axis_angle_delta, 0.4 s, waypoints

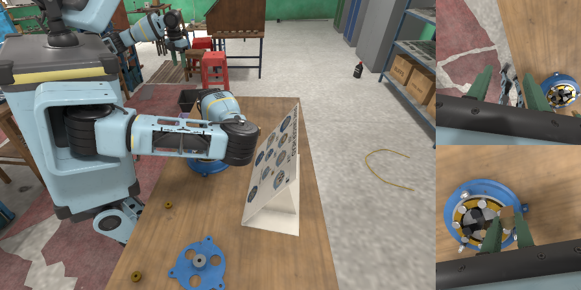R 378 -97 137, 0 0 -100, -65 -76 0, 21. L 460 378 319, -1 0 -100, 38 -93 0, 50. Base. Camera 41 -794 745, 36 70 -62, 87 -50 -6

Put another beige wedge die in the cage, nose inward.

right position: 3.0 7.3 -1.8; rotation: 0.25 -0.07 0.97 1.3; gripper: 0.0
left position: 0.0 0.0 0.0; rotation: -1.00 -0.07 0.05 0.1
base: 0.0 0.0 0.0
